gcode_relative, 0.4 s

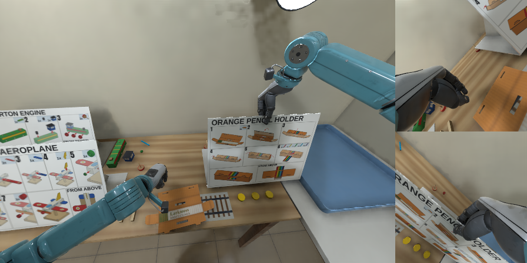R 555 -219 287, -40 -5 -91, 91 11 -41, 0, tips 16 39 124, 22 51 125, 3 52 125. L 415 155 73, 17 0 -99, -98 7 -17, 2, tips 15 -38 125, 21 -56 125, 4 -56 125. Base. Head 3 41. Camera 161 4 569, 75 4 -66, 5 -100 0

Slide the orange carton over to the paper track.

T1 G91 G1 X20.2 Y2.7 Z-19.1 A0.0 B0.0 C0.0 S0.5
T1 M100 (thumb) -0.8 0.9 0.1
T2 G91 G1 X0.0 Y0.0 Z0.0 A0.0 B0.0 C0.0 S2.5
